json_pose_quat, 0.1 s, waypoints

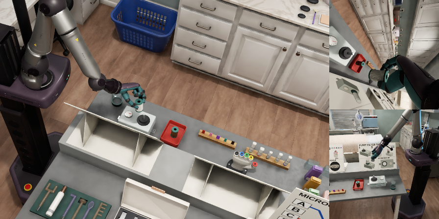R 537 24 1142, 69 -22 -69, 31 95 1, 28, tips 15 23 124, 24 67 126, 6 65 125, -10 42 56, -22 42 51. Base. Camera 799 -988 2514, -8 59 -80, 96 27 10
{"arm": {"position": [0.537, 0.024, 1.142], "rotation": [0.388, 0.147, 0.908, -0.057], "gripper": 0.028, "thumb": [0.015, 0.023, 0.124], "index": [0.024, 0.067, 0.126], "middle": [0.006, 0.065, 0.125], "ring": [-0.010, 0.042, 0.056], "little": [-0.022, 0.042, 0.051]}, "base": [0.000, 0.000, 0.000]}

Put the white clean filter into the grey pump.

{"arm": {"position": [0.542, 0.082, 1.070], "rotation": [0.385, 0.154, 0.908, -0.064], "gripper": 0.013, "thumb": [0.017, 0.045, 0.118], "index": [0.022, 0.055, 0.122], "middle": [0.006, 0.056, 0.122], "ring": [-0.011, 0.043, 0.056], "little": [-0.021, 0.042, 0.051]}}
